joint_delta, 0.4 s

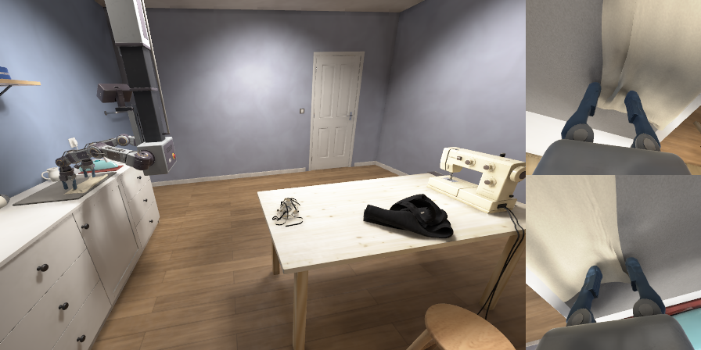R joints 114 -11 5 43 4 -63 -82, 568 -122 153, 12 0 -99, 99 0 12, 35. L joints 113 -12 11 43 16 -63 -90, 563 105 153, 12 0 -99, -99 1 -12, 35. Torso joints 398. Base. Camera -512 1576 675, -15 -92 -36, -98 17 -4

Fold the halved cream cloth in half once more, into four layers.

R529499499537502585503506 L532505510541502590501510
